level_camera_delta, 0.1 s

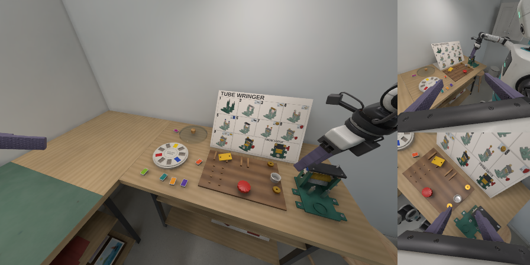R 359 334 294, -9 97 24, 94 0 35, 73. L -277 147 134, 86 38 35, 46 -25 -85, 128. Base. Camera 488, 0 58 81, 100 0 0

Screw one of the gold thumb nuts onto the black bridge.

R481508497495482498466 B500500500
